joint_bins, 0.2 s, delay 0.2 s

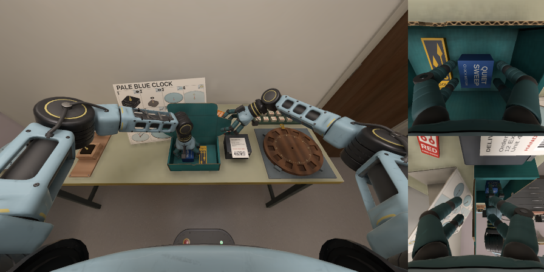R joints 73 40 -86 70 128 -60 -168, 564 -98 980, 0 75 -67, -100 -1 -1, 47, tips 19 -31 131, 19 32 131, -19 31 130, -19 -32 131. L joints 88 19 -120 82 93 -59 -28, 487 80 860, 0 0 -100, 0 100 0, 67, tips 19 42 131, 19 -42 131, -19 -42 131, -19 42 131. Torso joints 769. Base. Head 0 52. Camera 130 -1 1462, 61 0 -79, 0 -100 0

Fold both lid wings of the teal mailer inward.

128 128 128 128 128 128 128 108 128 128 128 128 128 128 128 128 128 128 128 128 140 152 135 147 137 125 81 154 128 128 128 128 128 128 128 128 128 128 128 128 127 128 128 128 128 128
